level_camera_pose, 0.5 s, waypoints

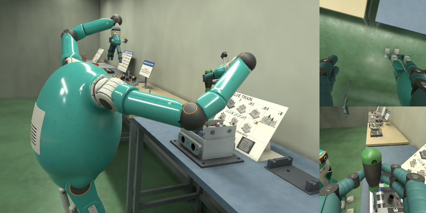R 232 158 1178, -36 42 83, 92 0 39, 25, tips 0 -21 145, 12 22 146, -12 20 146. L -272 145 1736, 0 100 0, 56 0 -83, 126, tips 0 75 145, 12 -74 147, -12 -74 147. Base. Camera 1400, 2 24 97, 100 -7 0
R558540544464542583592500539025t500500500i500500500m500500500 L432536684500600500556500417126t500500500i500500500m500500500 B500500500

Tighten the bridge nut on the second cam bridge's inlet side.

R557540544451543576584500554010t500527488i500479492m500478491
